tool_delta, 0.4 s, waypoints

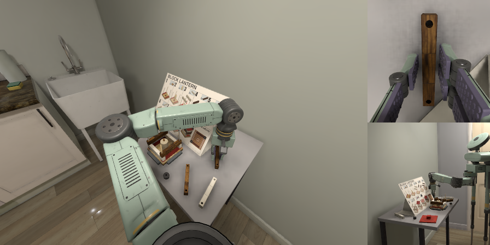R 156 492 360, 0 100 0, -98 0 21, 25. Base. Head 9 39. Camera 1338, 0 63 77, 100 0 0

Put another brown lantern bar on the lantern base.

R500500500500500500484
